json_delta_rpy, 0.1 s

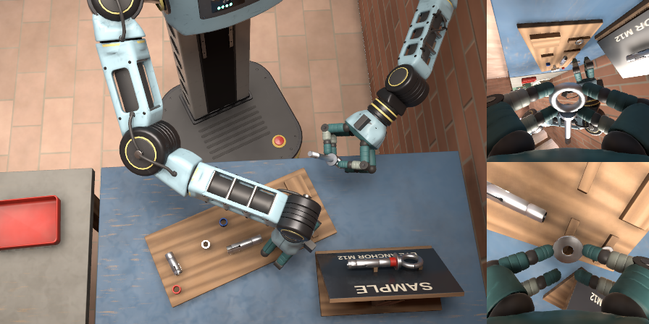R 542 -103 39, 0 0 -100, -35 94 0, 32, tips 19 -24 109, 19 24 109, -19 16 106, -19 -17 106. L 451 39 133, 26 -86 -44, 96 17 24, 32, tips 19 24 109, 19 -24 110, -19 -21 110, -19 21 109. Base. Camera 708 -297 1228, -30 15 -94, 44 90 0

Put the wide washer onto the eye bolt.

{"right": {"position": {"x": -6.8, "y": -4.3, "z": 18.3}, "rotation": {"roll": 2.3, "pitch": 0.0, "yaw": 0.0}, "grip": 0.15}, "left": {"grip": 0.16}}
